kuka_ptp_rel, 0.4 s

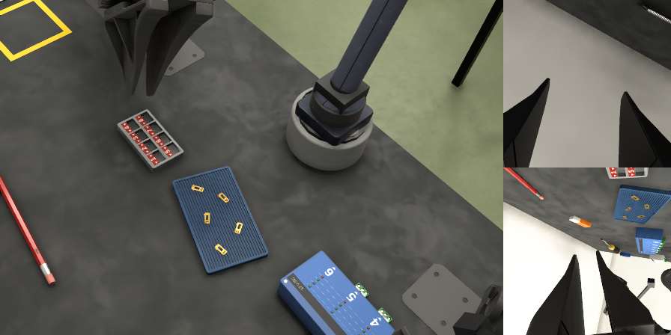R joints 65 -57 150 34 98 -21, 189 -123 969, 47 65 -59, -88 30 -37, 20. L joints -17 -57 150 29 57 4, 285 269 997, 84 -32 -44, 17 92 -35, 75. Camera 437 244 1457, -45 -36 -82, -73 67 10

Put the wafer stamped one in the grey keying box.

R: PTP_REL {A1 9.15, A2 12.02, A3 -0.04, A4 -7.81, A5 7.92, A6 14.51}
R: GRIP(13.4)
